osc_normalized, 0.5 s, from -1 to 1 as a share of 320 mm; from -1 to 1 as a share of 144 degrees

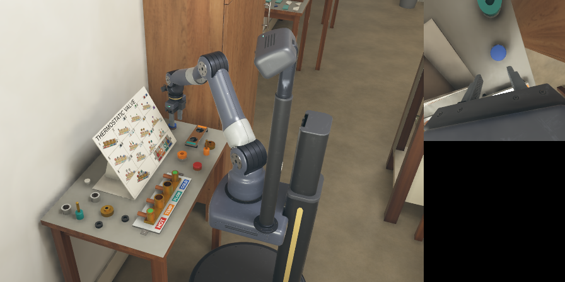R 489 -310 66, 0 1 -100, -17 -99 -1, 56. Base. Camera -205 1280 1218, 25 -77 -59, -95 -32 3

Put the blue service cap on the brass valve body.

[0.082, -0.070, -0.059, -0.001, 0.003, -0.033, -0.02, 0.000, 0.000, 0.000]
